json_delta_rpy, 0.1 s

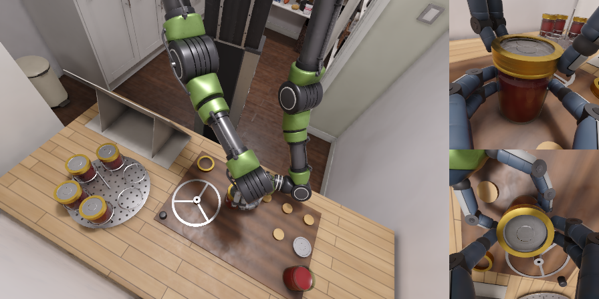R 391 195 111, 0 0 -100, 99 14 0, 66, tips 0 -41 145, 12 41 146, -12 42 146. L 385 202 63, 62 -76 -21, -78 -63 0, 65, tips 0 40 145, 12 -42 147, -12 -42 147. Base. Camera 703 122 800, -56 -2 -83, -26 95 15

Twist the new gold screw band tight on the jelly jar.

{"right": {"position": {"x": -0.3, "y": 0.4, "z": -1.0}, "rotation": {"roll": -0.1, "pitch": 0.0, "yaw": -8.5}, "grip": 0.38, "thumb": {"thumb_x": 0.0, "thumb_y": 5.1, "thumb_z": -2.1}, "index": {"index_x": 0.0, "index_y": -4.7, "index_z": -1.0}, "middle": {"middle_x": 0.0, "middle_y": -3.8, "middle_z": -1.0}}, "left": {"position": {"x": 0.0, "y": -0.6, "z": -0.8}, "rotation": {"roll": 0.0, "pitch": 0.0, "yaw": 1.8}, "grip": 0.39, "thumb": {"thumb_x": 0.0, "thumb_y": -2.4, "thumb_z": -0.8}, "index": {"index_x": 0.0, "index_y": 2.8, "index_z": 0.0}, "middle": {"middle_x": 0.0, "middle_y": 3.8, "middle_z": 0.0}}}
